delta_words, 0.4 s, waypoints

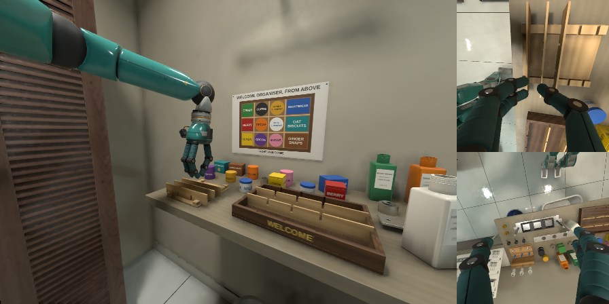R 470 -207 -7, 0 100 1, -76 -1 65, 126, tips 0 -75 146, 12 74 147, -12 74 147. L -91 126 452, -6 100 -8, 55 10 83, 13, tips 0 15 146, 12 -14 146, -12 -14 146. Base. Head 40 8. Camera 220, 0 14 99, 100 0 0

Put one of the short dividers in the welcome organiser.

R right 0 L left 57 down 1 away 14 tipaway 0 open 1i500500500m500500500 B500500500
